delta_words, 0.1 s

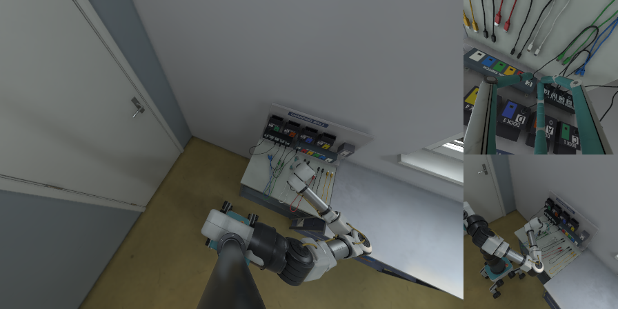R 441 1003 402, 24 83 51, -90 -2 45, 14, tips 0 -26 199, 6 3 199, -6 3 199. Base. Camera 1943, 0 91 42, 100 0 0

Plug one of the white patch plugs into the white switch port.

R right 38 down 34 near 27 cw 1 tipright 1 close 1t500501500i500500500m501500500 B500500500
